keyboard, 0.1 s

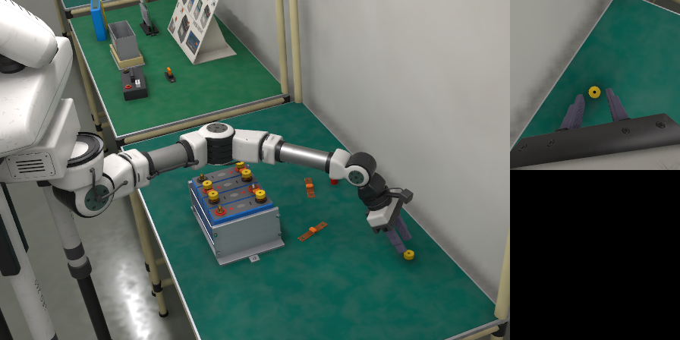R 273 1107 1253, 45 87 -21, -41 0 -91, 40. Base. Camera 1160, -5 57 82, 100 8 0

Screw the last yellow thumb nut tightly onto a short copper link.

> d3 f3 s1 q1 l1
